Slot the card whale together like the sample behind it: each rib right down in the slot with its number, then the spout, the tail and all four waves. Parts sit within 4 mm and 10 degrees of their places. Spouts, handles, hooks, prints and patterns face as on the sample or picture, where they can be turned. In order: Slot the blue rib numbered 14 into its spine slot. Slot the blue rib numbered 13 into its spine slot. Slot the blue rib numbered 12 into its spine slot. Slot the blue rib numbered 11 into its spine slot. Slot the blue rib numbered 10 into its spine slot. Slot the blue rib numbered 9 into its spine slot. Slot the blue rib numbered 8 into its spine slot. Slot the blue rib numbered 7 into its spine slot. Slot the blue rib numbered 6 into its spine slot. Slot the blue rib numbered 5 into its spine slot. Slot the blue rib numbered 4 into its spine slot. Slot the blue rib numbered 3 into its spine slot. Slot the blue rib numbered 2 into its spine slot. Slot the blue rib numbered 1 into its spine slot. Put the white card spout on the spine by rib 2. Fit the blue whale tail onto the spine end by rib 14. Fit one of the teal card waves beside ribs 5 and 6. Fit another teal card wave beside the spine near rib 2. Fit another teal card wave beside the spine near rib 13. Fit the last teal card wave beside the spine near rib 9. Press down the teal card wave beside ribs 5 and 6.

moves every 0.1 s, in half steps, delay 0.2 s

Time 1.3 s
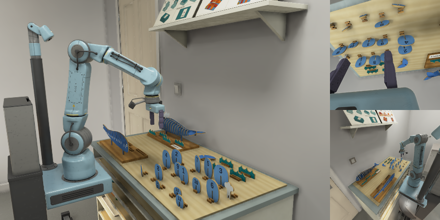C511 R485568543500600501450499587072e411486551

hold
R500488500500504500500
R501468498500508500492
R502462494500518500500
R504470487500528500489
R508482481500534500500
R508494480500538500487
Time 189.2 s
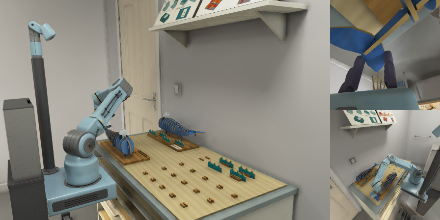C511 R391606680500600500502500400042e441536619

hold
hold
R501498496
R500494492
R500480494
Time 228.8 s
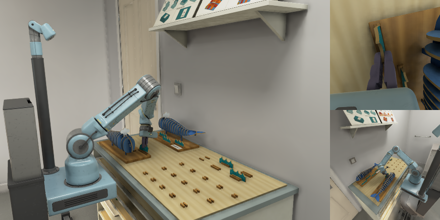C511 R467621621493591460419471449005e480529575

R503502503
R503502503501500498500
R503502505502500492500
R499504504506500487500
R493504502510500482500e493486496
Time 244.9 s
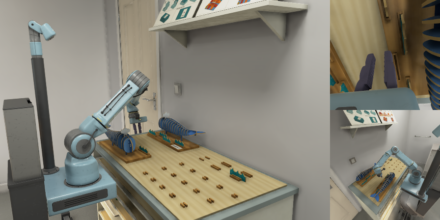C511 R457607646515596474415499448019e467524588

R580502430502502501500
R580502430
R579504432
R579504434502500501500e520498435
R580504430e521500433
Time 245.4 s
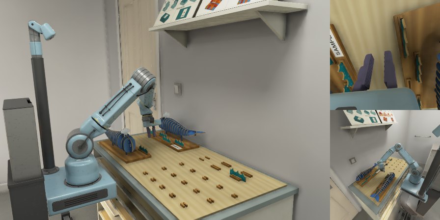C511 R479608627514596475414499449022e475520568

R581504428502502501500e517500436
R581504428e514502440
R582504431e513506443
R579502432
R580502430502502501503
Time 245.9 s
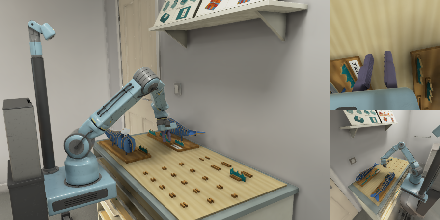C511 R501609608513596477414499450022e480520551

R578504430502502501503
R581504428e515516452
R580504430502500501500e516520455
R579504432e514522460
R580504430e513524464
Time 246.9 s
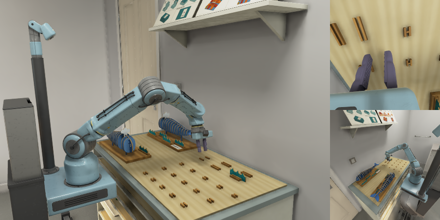C511 R547611568511597479413499451025e488531526

R577504432e522544482
R577506432
R577508434502502501500
R571514438
R552524453
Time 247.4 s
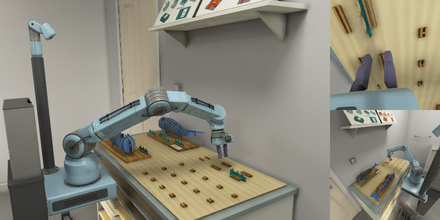C511 R567612551510597480412499452025e493540523

R533528473
R516520488
hold
hold
hold
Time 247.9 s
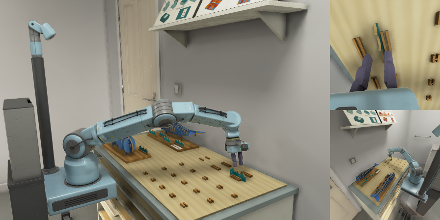C511 R579618540509598481412499453025e499552525

R504520501502502499500
R508538502
R510548503
R507544504
R505528504
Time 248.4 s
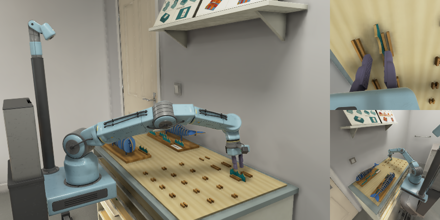C511 R580622540510598482412500453025e500555524

R504512501e503514497
hold
R500502500
hold
R500500500500500500475
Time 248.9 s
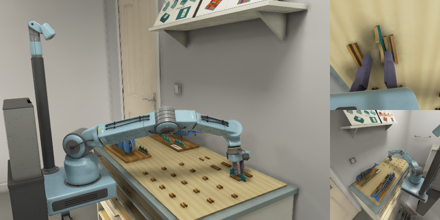C511 R582628541510598482412501453025e501560525

hold
hold
hold
hold
hold
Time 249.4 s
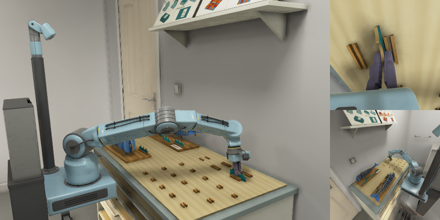C511 R582628541510598482412500453005e501560525

R500490500
R500468500
R486450510
R466442529498498499500
R445450550
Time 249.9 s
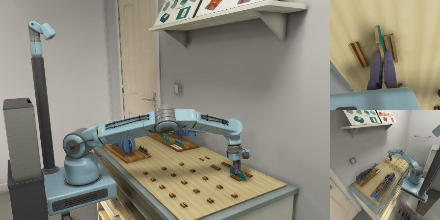C511 R582625541510598482412500453005e501558525

R431472562e472438496
R421490568499500502500e474448496
R420496570e478454504
R421498572499498502500e479458513
R419500572e482464518
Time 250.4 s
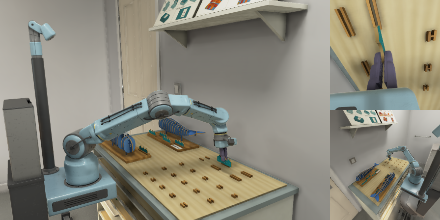C511 R566615554511598481412500452004e494542524

R419500572e483468520
R422498570e484470524
R422498570499498502500e485474529
R420498570e488476532
R420500570e489480536
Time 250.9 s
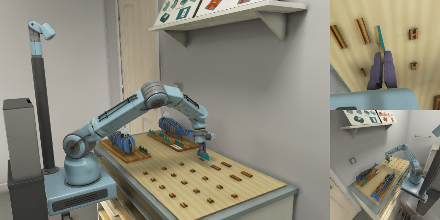C511 R544615574510597480413499451004e489531529

R419500572e490482541
R419500572498498499500e491486543
R419498572e490488547
R420498570e489492549
R419498572499500502500e490494551
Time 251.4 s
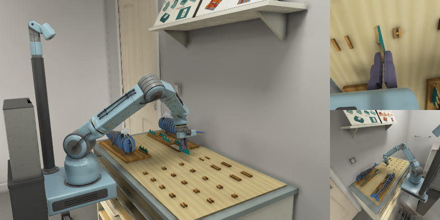C511 R521615593511597479413499450004e486526540

R419500572499498502500e491496556
R419500572e490498560
R418500571e488500561
R420500570498500501500e486504565
R420500570498498501500e486506567
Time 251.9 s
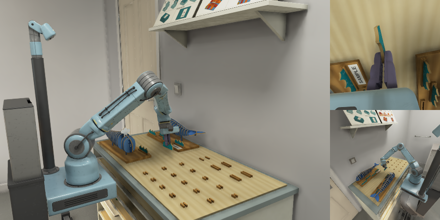C511 R499614612511597478414498449004e483524554

R420498570e484508566
R418498571e479510569
R419500573e476512572
R419500573498498499500e473514575
R420500570e469516574
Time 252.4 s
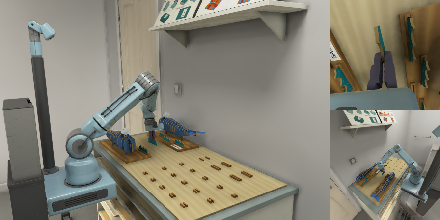C511 R477614631510597477415497448004e478526572

R420500570e466518571
R419500572499498502500e463520572
R420502570e459522573
R426508565e457526571
R435516555500498500500e462528562
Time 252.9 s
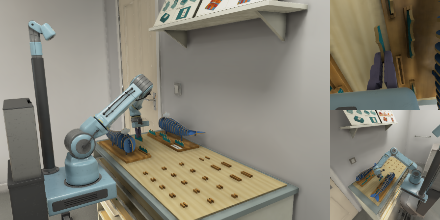C511 R454614651510597476415496447004e469530593

R454526540498498499500e475530547
R477524520
R492512506
hold
hold
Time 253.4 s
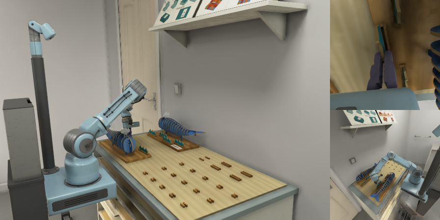C511 R440619664511596475416495446004e461537607

hold
R499500502497500503500
R501502502493500508500
R502506501489500515500
R500506500483500520500
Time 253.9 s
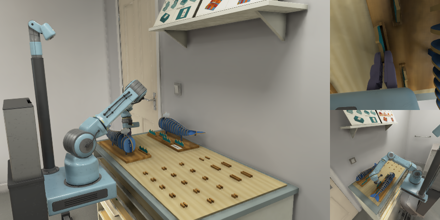C511 R439619664509596474416493446004e461538608

R499504502483500520500
R499504502486500517500
R500504500490500512500
R500506500
R500504500
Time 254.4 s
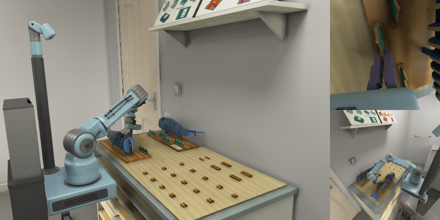C511 R440620665493592461419472448004e462544611

R502502501
R501502502
R503502503
R503502503501500498500
R503502505502500494500
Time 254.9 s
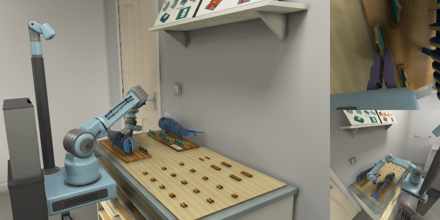C511 R440621665492591460419470449004e462546612

R501502504505500489500
R497504503509500484500
R495506503512500481500
R493506502512500483500e495488496
R494508500513498485500
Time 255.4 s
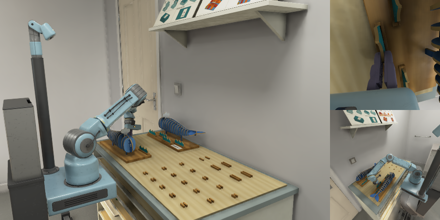C511 R440621665501593464417480448004e460544612

R494512500514500488500
R494514498514500494500
R497516497516500501500
R499518496515500505500
R499520496
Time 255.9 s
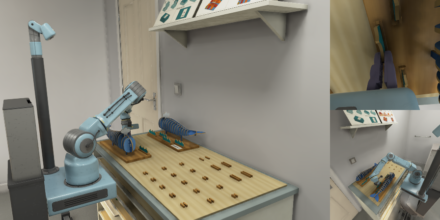C511 R439622665511596476416496446005e460540610

R499520498502500501500
R499520498
hold
hold
hold
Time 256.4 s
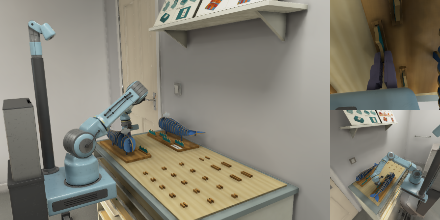C511 R439624665511598482416499446005e463539607

R499518498
R499520498
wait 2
R499508498499500502507
R499502496499500502510
R499498496
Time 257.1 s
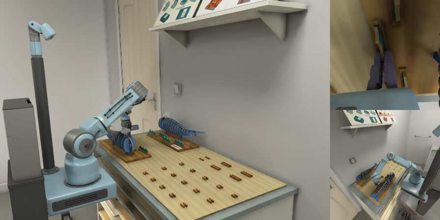C511 R438624665511598482416499446005e463539607

hold
hold
hold
R498496499
R496490499
R498474499
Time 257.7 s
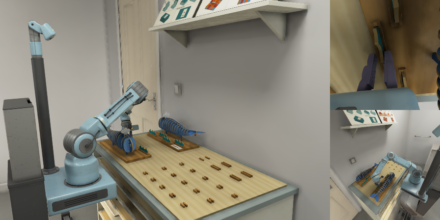C511 R438624664510598481416498446016e463539607

R500458500e495478488
R500440500e493470483
R500426500500500500509e487462479
R502416501e484456478
R501410502500500500525e479454479
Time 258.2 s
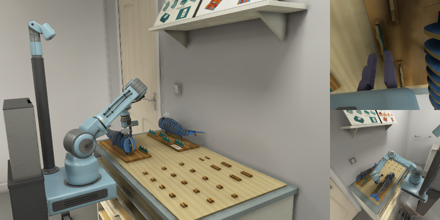C511 R438613664510598482416498446016e461532603

R499404502e474454477
R500404500498500499517e471456479
R500418500e476464482
R500442500
R502472501
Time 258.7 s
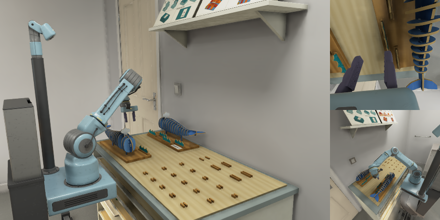C511 R438590664510598481416498446048e455522598

R500492500
hold
hold
R507512485501500502500
R512526468503500503500
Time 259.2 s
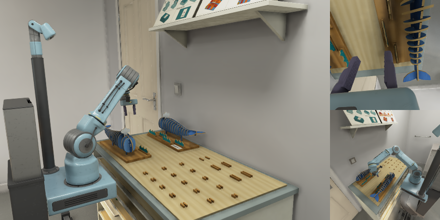C511 R438582664510598481416498446050e453518597

R520538450506500506500
R521546439506500506500
R524552436506500506500e549504444
R520552441506500506500e547510448
R518556449505500506500e541514460
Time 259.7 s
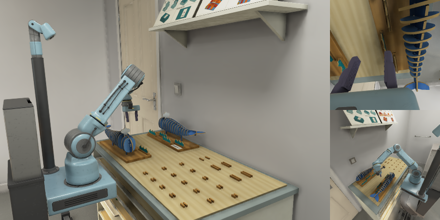C511 R443593651506599486416497446050e463517584

R513562456503500505500e537518474
R508564473503500503500e531524493
R505564483e526528504
R502556492
R501542498
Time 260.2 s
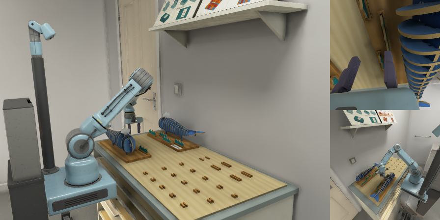C511 R446608641502599489416496446050e472521579

R500524500
hold
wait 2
R500502500
R500506500
R502510499
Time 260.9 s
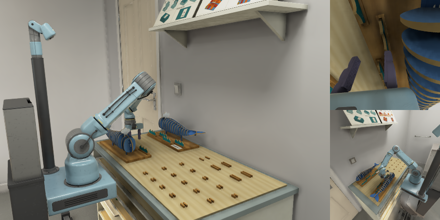C511 R447615641503599489416496446050e474526581

R502510499499502502500
R502510499
R502510501500500500500
R500510500
R500510500
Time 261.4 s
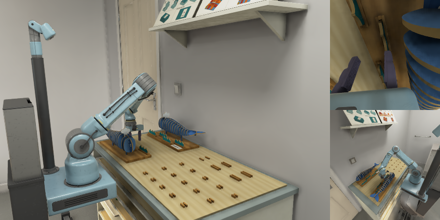C511 R447618640502599489416495447050e475527581

R500512500
R500514500
R500516500
hold
hold
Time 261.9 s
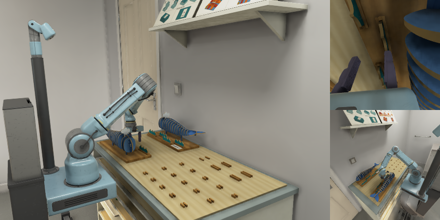C511 R447619640502599489416496446050e475528582

R500518500
R500520500
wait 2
R502502501
R502482501
R502450501e491476481
R500426500e484462472
R500416500e478456470
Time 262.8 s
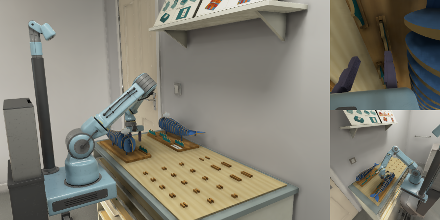C511 R447618640502599489416495446050e475527582

R501406502e472454468
R502402501e470454468
R500408500e469458472
R500424500e473468479
R500446500e481478486
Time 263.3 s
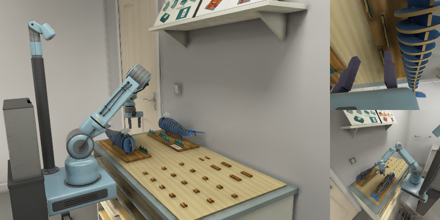C511 R447594640502599489416496446050e468516573

R502474501
hold
R500502500
R500500500
hold
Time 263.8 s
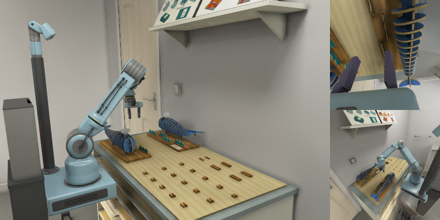C511 R447582640502599489416496446050e464510570

hold
hold
hold
hold
hold
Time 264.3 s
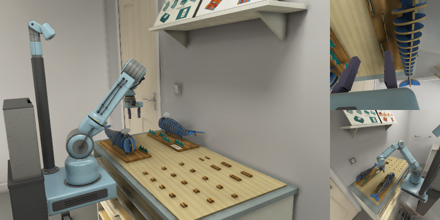C511 R447582640502599489416495446050e464510570

hold
hold
hold
hold
hold
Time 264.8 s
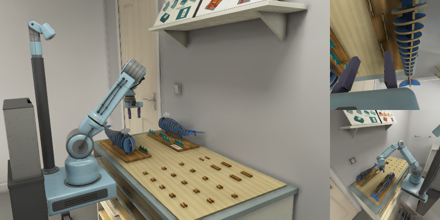C511 R447582640502599489416495446050e464510570

done
